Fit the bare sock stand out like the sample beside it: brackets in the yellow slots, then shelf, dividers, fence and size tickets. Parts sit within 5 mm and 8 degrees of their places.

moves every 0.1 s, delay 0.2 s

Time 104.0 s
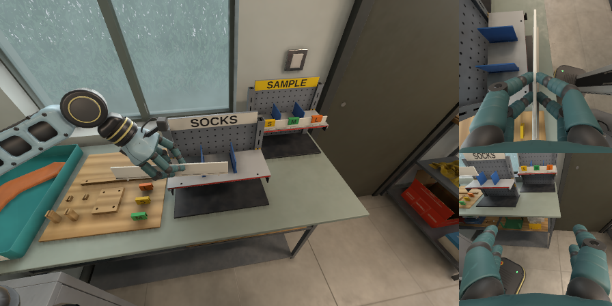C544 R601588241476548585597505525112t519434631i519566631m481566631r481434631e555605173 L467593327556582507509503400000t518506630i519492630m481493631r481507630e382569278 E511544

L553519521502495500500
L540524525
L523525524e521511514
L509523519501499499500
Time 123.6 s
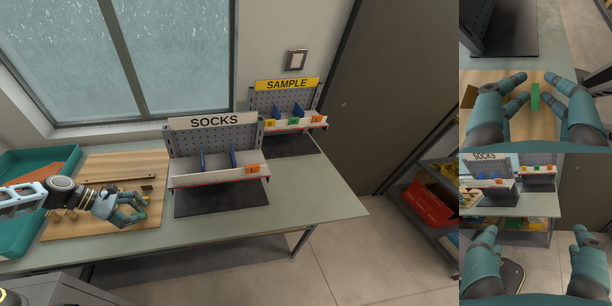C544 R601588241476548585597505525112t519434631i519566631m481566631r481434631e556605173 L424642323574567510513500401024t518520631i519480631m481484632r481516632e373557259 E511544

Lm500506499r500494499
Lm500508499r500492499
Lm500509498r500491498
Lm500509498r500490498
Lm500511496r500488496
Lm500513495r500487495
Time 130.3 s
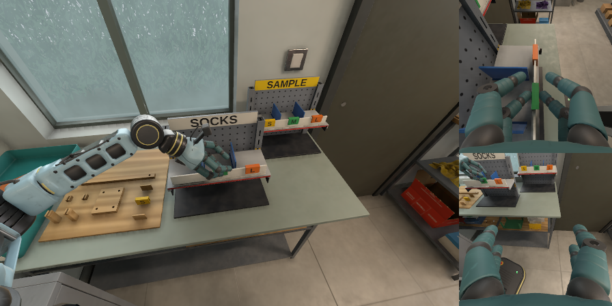C544 R601588241476548585597505525112t519434631i519566631m481566631r481434631e555605172 L490599339574566513517501401031t518524631i519477631m481484633r481515633e390579285 E511544

L450473497m500495499r500506499
L441479497m500497499r500504499
L437483497500501500500r500501499
L436488498500502501500m500500499r500500499
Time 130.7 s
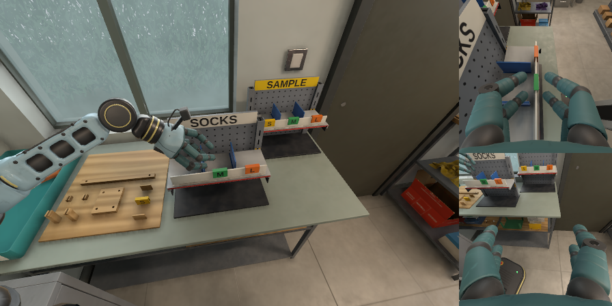C544 R601588241476547585597505525112t519434631i519566631m481566631r481434631e555605173 L475589338574566513516501401025t518521631i519479631m481479632r481521632e382571278 E511544

L436494498
L437505498r500499500
L439516498
L445530499499501501500
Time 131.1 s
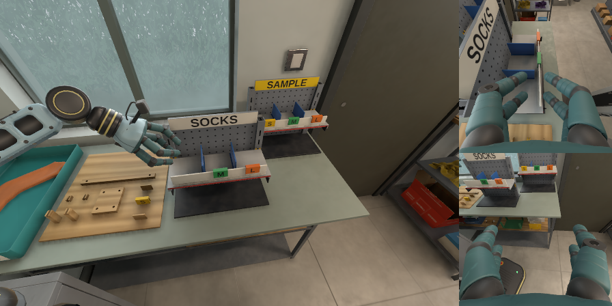C544 R601588241476547585597505525112t519434631i519566631m481566631r481434631e555605173 L453587337574566511515501401025t518521631i519480631m481479631r481521631e374558265 E511544

L451540499
L459550499
L466555499
L471558499
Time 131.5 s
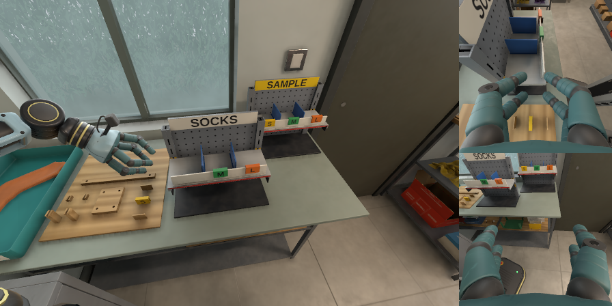C544 R601588241476547585597505525112t519434631i519566631m481566631r481434631e556605173 L435599337574566510514500401025t518521631i519480631m481479631r481520631e373550259 E511544

L474558499
L477556500
L481552502
L488542504500500501500
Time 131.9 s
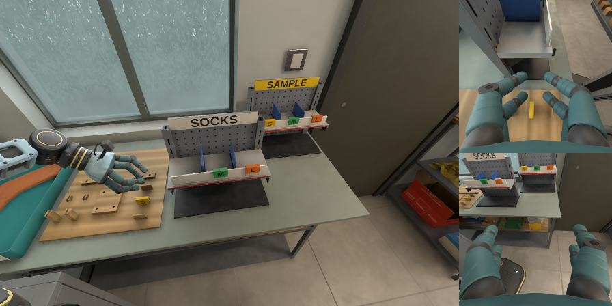C544 R601588241476548585597505525112t519434631i519566631m481566631r481434631e556605173 L425619337574566510513500401025t518521631i519480631m481479631r481520631e373555261 E511544

L493532504
L498518503
L500508501
hold
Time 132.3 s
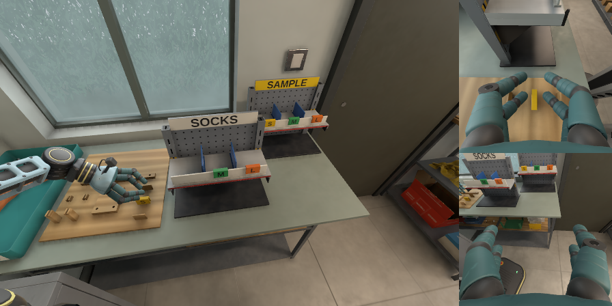C544 R601588241476548585597505525112t519434631i519566631m481566631r481434631e556605173 L421632338574567510513500401025t518521631i519480631m481479631r481520631e375563264 E511544

hold
hold
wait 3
L501499500
hold
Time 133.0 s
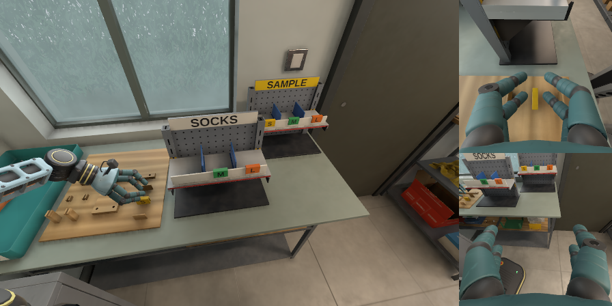C544 R601588241476548585597505525112t519434631i519566631m481566631r481434631e556605173 L422632338574567510513500401025t518521631i519480631m481479631r481520631e375563264 E511544

hold
L501505500
L501512499
L501518499
L500520499
L501519500
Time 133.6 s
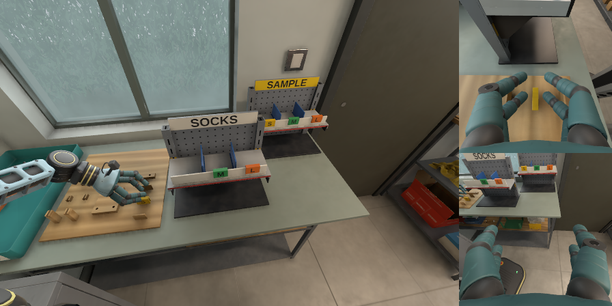C544 R601588241476548585597505525112t519434631i519566631m481566631r481434631e556605173 L422636338574567510513500401025t518521631i519480631m481479631r481520631e375565265 E511544

L500516500
L501510500
hold
hold
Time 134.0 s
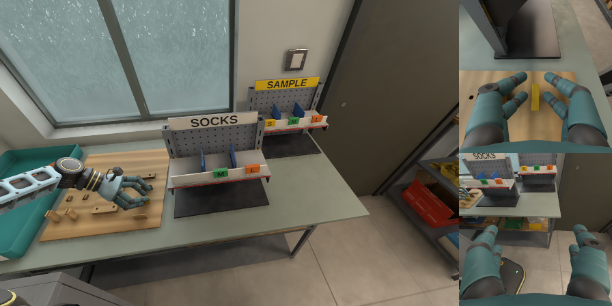C544 R601588241476548585597505525112t519434631i519566631m481566631r481434631e556605173 L422642338574567510513500401025t518521631i519480631m481479631r481520631e376569266 E511544

hold
Lm500507500r500492500
Lm500505501r500494501
Lm500506501r500493500
Lm500507500r500492499
